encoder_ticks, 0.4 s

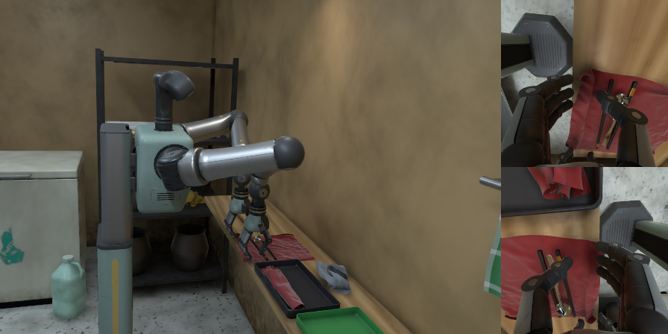R joints 111 36 -119 134 -67 1 4, 369 -158 37, -1 0 -100, -100 -1 0, 34, tips 0 -27 145, 23 25 147, 0 25 147, -23 25 147. L joints 107 14 -111 125 -67 3 19, 365 33 37, 0 0 -100, 100 1 0, 33, tips 0 26 145, 23 -25 147, 0 -24 146, -23 -25 146. Torso joints 709. Base. Camera -113 -1521 691, 30 93 -23, 95 -30 6
3309,2458,697,3577,1288,2063,2089,34,0,-27,145,23,25,147,0,25,147,-23,25,147,3263,2212,784,3473,1286,2087,2264,33,0,26,145,23,-25,147,0,-24,146,-23,-25,146,709,0,0,2048

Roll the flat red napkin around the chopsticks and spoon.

3303,2455,695,3576,1290,2055,2091,35,0,-27,145,23,25,147,0,25,147,-23,25,147,3259,2211,781,3471,1287,2083,2263,25,0,22,144,23,-22,147,0,-21,146,-23,-22,146,709,0,0,2048
